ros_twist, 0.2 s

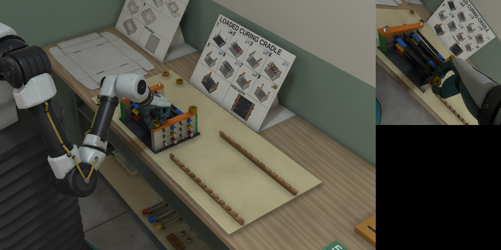R 381 -281 126, 0 0 -100, 100 1 0, 24, tips 15 27 125, 25 66 125, 6 66 125, -10 43 56, -22 41 51. Base. Camera -617 -1262 1138, 62 52 -59, 64 -77 0

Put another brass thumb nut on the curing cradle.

twist: {linear: {x: 0.000, y: 0.000, z: 0.000}, angular: {x: 0.00, y: 0.00, z: 0.00}}
gripper: {position: 0.030}
thumb: {thumb_x: -0.001, thumb_y: -0.032, thumb_z: 0.001}
index: {index_x: 0.001, index_y: 0.028, index_z: 0.001}
middle: {middle_x: 0.000, middle_y: 0.023, middle_z: 0.001}
ring: {ring_x: 0.000, ring_y: 0.000, ring_z: 0.000}
little: {little_x: 0.000, little_y: 0.000, little_z: 0.000}
cmd_vel: {linear: {x: 0.000, y: 0.000}, angular: {z: 0.00}}
